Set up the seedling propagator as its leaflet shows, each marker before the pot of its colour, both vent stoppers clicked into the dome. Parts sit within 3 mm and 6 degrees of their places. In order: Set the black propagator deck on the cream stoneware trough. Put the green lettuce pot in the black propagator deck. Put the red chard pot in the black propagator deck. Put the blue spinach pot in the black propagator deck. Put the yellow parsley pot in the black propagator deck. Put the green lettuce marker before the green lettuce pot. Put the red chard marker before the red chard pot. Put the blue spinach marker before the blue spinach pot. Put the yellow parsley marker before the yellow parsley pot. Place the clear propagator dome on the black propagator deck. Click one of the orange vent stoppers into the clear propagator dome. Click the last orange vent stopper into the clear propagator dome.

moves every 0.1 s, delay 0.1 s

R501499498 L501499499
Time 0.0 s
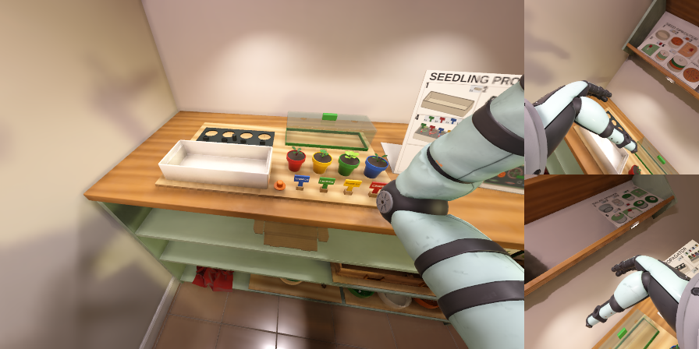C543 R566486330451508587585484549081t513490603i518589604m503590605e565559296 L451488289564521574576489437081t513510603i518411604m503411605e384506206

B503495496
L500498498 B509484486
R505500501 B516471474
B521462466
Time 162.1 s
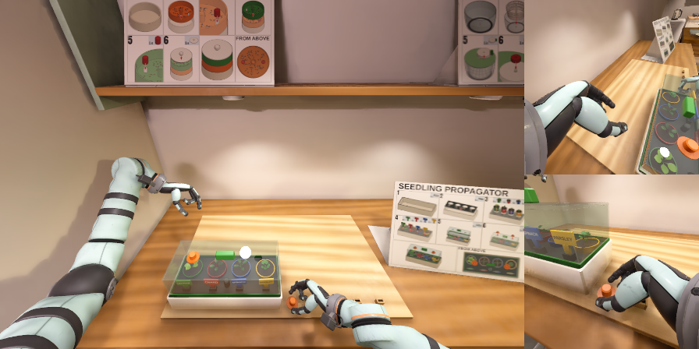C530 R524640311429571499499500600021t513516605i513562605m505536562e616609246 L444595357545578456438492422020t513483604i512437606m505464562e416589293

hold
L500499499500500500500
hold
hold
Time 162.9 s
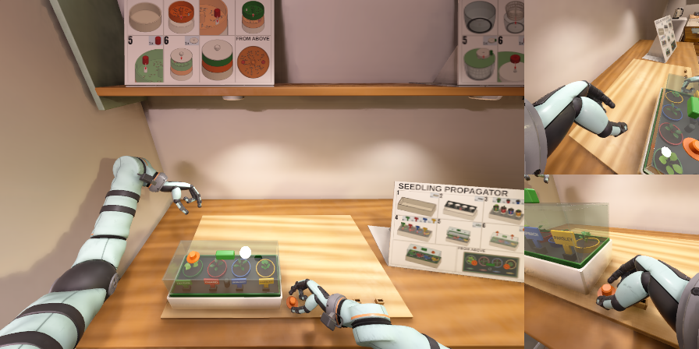C530 R524640312429571499499500600014t513521605i513559605m505536562e617609246 L444595358545578457438492422020t513483604i512437606m505464562e417589293

Rt500505500i500495500
Rt500504500i500495500
Rt500504500i500495500
Rt500505500i500495500
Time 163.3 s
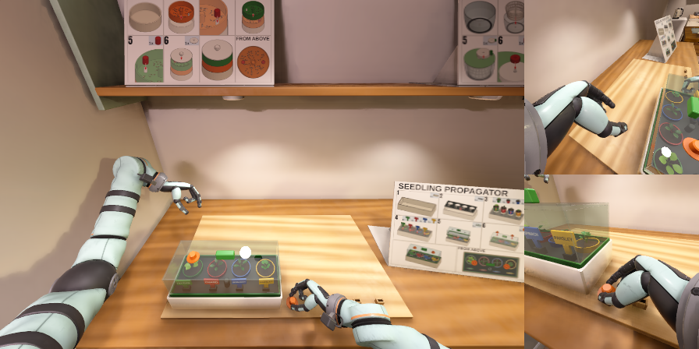C530 R524640312429571499499500600007t513525605i513554606m505536562e617608246 L444595358545578457438492422020t513483604i512437606m505464562e417589293

Rt500502499i500498499
Rt500506498i501494498m500500499
Rt501510496i502490496m500500497
Rt501513496i502488496
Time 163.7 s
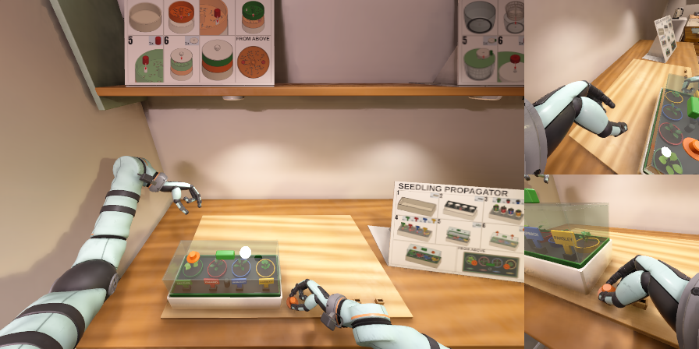C530 R524640312430571499499500600005t513527604i513552605m505537561e617608246 L444595358545578457438492422020t513483604i512437606m505464562e417589293

R500498499m500500497
R500491499m500500497
R500480499i501488496
R499468500m500500497
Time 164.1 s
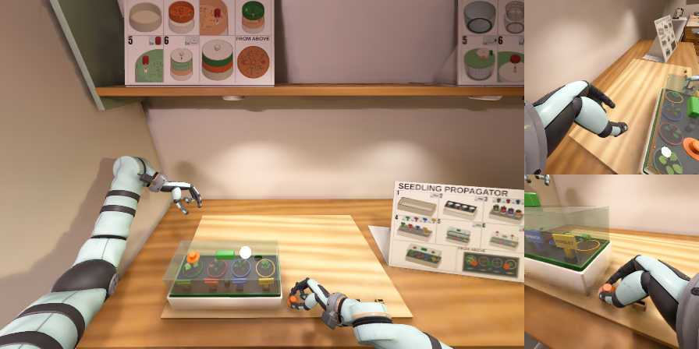C530 R524634312430571499499501600005t513527604i513552605m505537557e617607247 L444595358545578457438492422020t513483604i512437606m505464562e417589293

R498459501500499501500t501513496i502488496
R497452501500498501500m500500497e508476525
R496448502500498500500
R493448503500497500500
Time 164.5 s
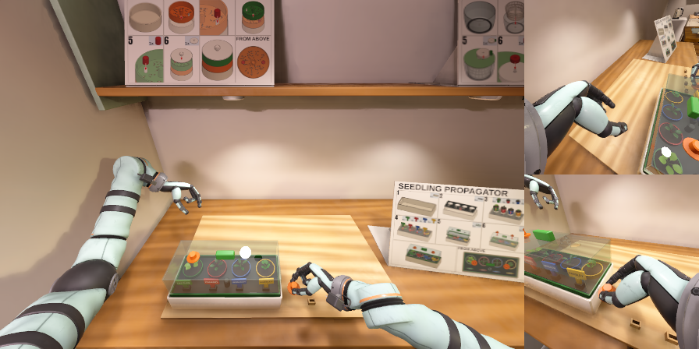C530 R523616313429571498497500600005t513527604i513552605m506537555e620598257 L444595358545578457438492422020t513483604i512437606m505464562e417589293

R490450504500497500500m500501498
R480460510500497500500
R468473517500497500500
R461488521500498500500
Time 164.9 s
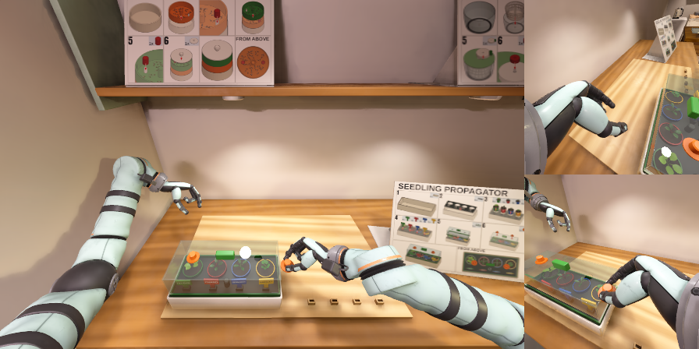C530 R514599317430571494493501600005t513527604i513552605m506538553e614590275 L444595358545578457438492422020t513483604i512437606m505464562e417589293

R460501521500498500500
R470509515
R483513509501499500500
R493509503
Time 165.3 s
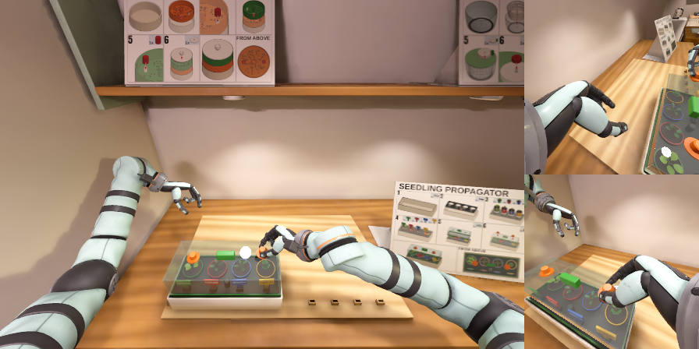C530 R501602324430571492490501599005t513527604i513552605m506538553e602595283 L445596358545578457438492422020t513483604i512437606m505464562e417589293

R498503499
hold
hold
hold
hold
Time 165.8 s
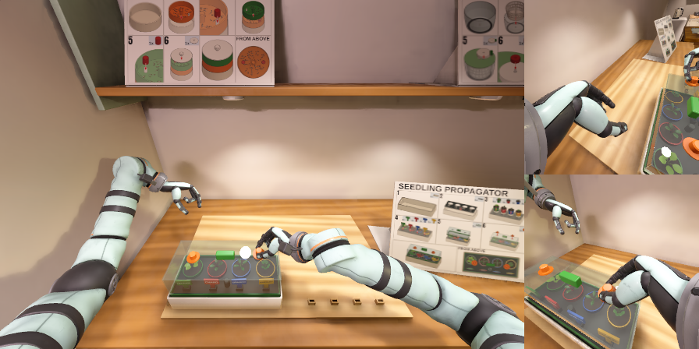C530 R500604325430571493490500600005t513527604i513552605m506538553e601596283 L444595358545578457438492422020t513483604i512437606m505464562e417589293

R500502499500500501500
R500505499
R500506499 L501498498
R500506499
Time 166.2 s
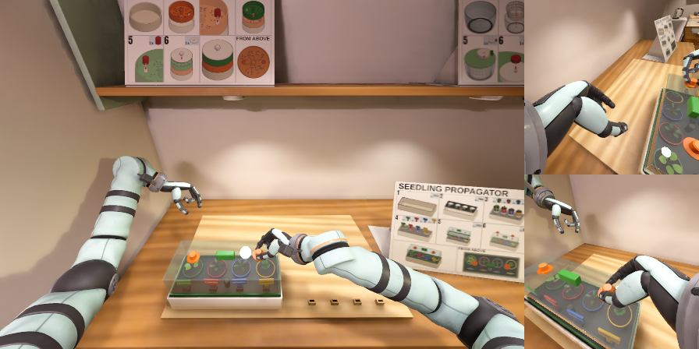C530 R500606325429570493490500600005t513527604i513552605m506538553e601597282 L444595358545578457438492422020t513483604i512437606m505464562e417589293

R500506499
R500505499
R501503499
hold
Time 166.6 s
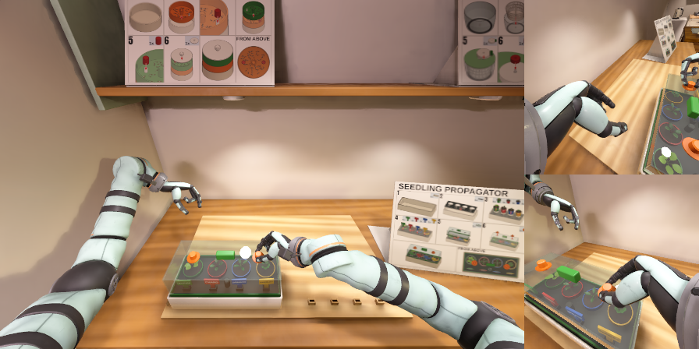C530 R500608325429570493490500599005t514527604i514552605m506538553e601599281 L445595358545578457438492422020t513483604i512437606m505464562e417589293

hold
R500499499
R500497499
R501496499
R501495499
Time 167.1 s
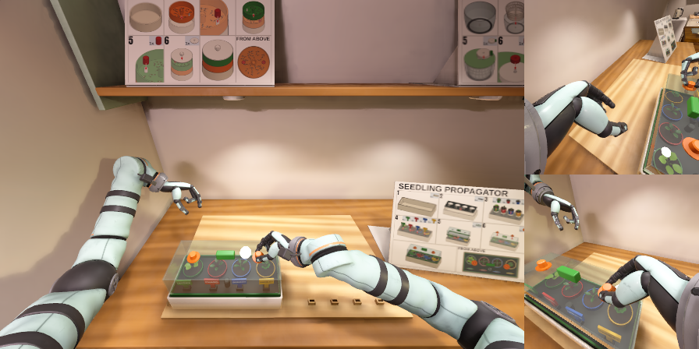C530 R500607325429570493490501599005t513527604i513552605m506538553e601598281 L445595358545578457438492422020t513483604i512437606m505464562e417589293

R500495499
R500496499
hold
hold
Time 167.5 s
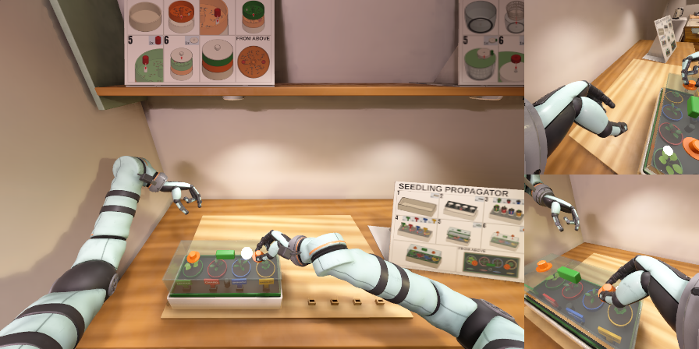C530 R500607325429571493490501600005t513527604i513552605m506538553e601598282 L445595358545578457438492422020t513483604i512437606m505464562e417589293

R501501499
R501503499
R501502499t503512496
hold
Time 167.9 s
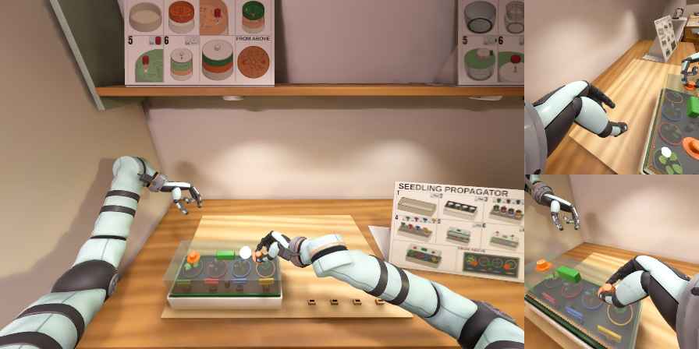C530 R500608325429570493490500600005t513527604i513552605m506538553e601599281 L444595358545578457438492422020t513483604i512437606m505464562e417589293

hold
Rt501509497i501491497
Rt500503499i500497499
Rt500499500i500501500
Rt500499500i500502500
Rt500499500i500502500
Rt500498500i500503500
Rt500494500i500506500m500500501
Rt499490500i500510500m500499505
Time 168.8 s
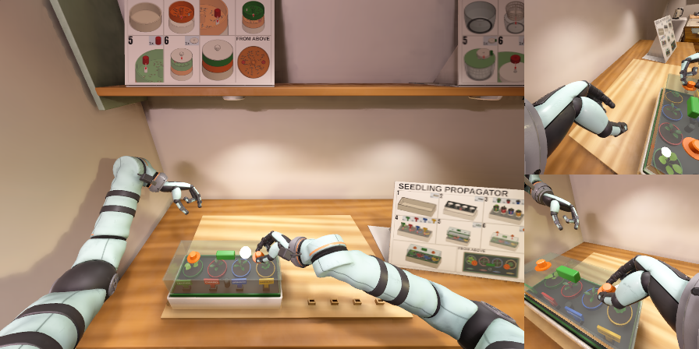C530 R500608325429570493490500600010t514523604i514555605m506538553e601599281 L445595358545578457438492422020t513483604i512437606m505464562e417589293

Rt499493500i499511500m500498506
Ri499505500m500499506
R500497498i499500500m500500505
R503491499
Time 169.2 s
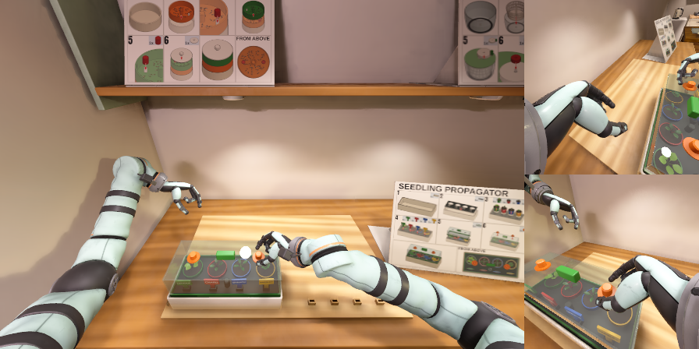C530 R500608325429570493490500600021t513516604i513564605m506536560e601599281 L445595358545578457438492422020t513483604i512437606m505464562e417589293

R507484500
R514477500m500500501
R522474502500500501500
R531478504
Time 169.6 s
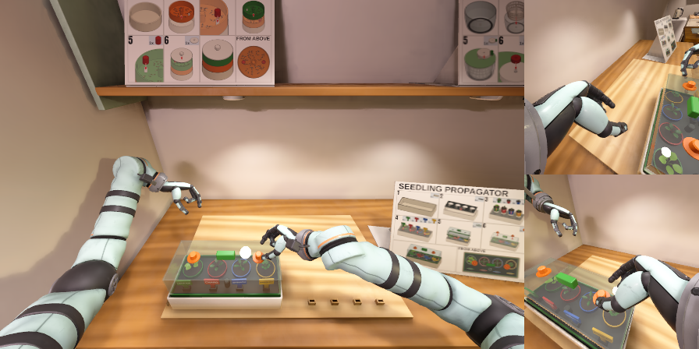C530 R506599326429570493490500600021t513516604i512562605m506536562e606592282 L445595358545578457438492422020t513483604i512437606m505464562e417589293

R538484505500500502500
R539487506
R535490505500500501500
R526494504500500501500
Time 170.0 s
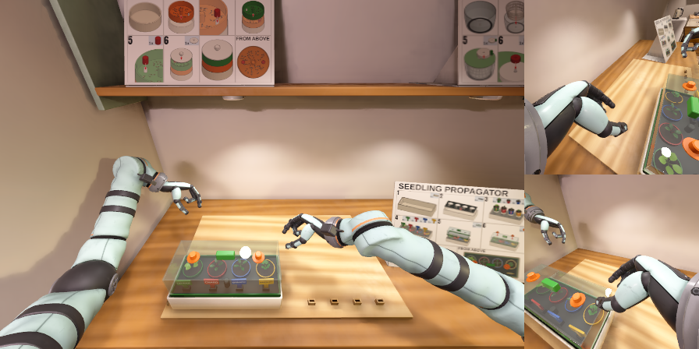C530 R522593329428569493490500600021t513516604i512562605m506536562e619583273 L444595358545578457438492422020t513483604i512437606m505464562e417589293

R517497502
R508498501
hold
R500499499
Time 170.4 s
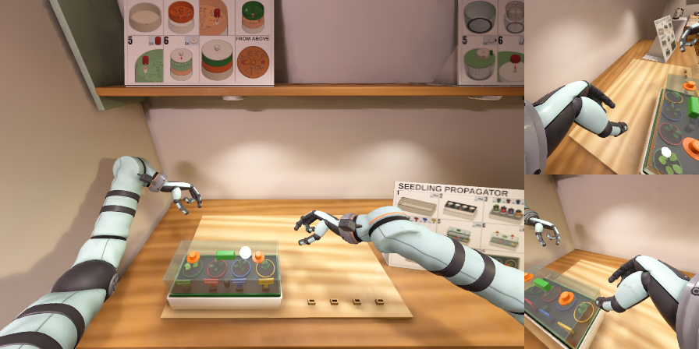C530 R527593330427568493490500600021t513516604i512562605m506536562e622581270 L444595358545578457438492422020t513483604i512437606m505464562e417589293

hold
hold
hold
hold
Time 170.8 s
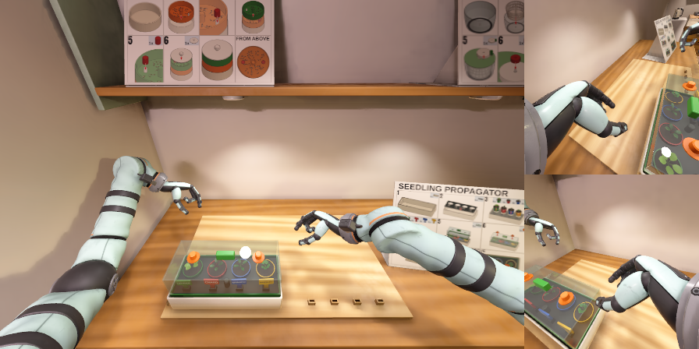C530 R527593330427568493490500600021t513516604i512562605m506536562e622581270 L444595358545578457438492422020t513483604i512437606m505464562e417589293

hold
hold
hold
hold
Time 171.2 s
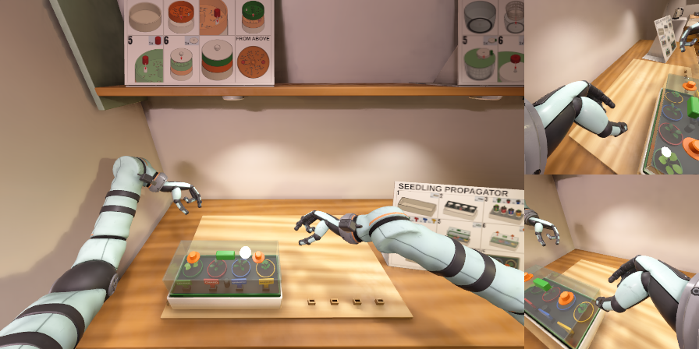C530 R527593330427568493490500600021t513516604i512562605m506536562e622581270 L444595358545578457438492422020t513483604i512437606m505464562e417589293

done
